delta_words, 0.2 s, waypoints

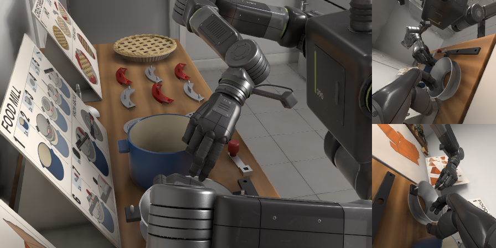R 30 468 673, -39 91 -13, -26 -24 -94, 30, tips 15 25 124, 24 70 125, 6 70 125, -10 40 66, -21 39 59. L -17 463 502, -27 91 31, -25 24 -94, 29, tips 15 -25 124, 24 -69 126, 6 -69 125, -10 -40 67, -21 -39 60. Base. Camera 556, 0 49 87, 100 0 0

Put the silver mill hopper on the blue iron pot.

R right 0 close 1t500500500i500500499r500500500l499500500 L left 1 down 5 cw 1 open 1t500500500i500500499m500500500r500500500l500500500
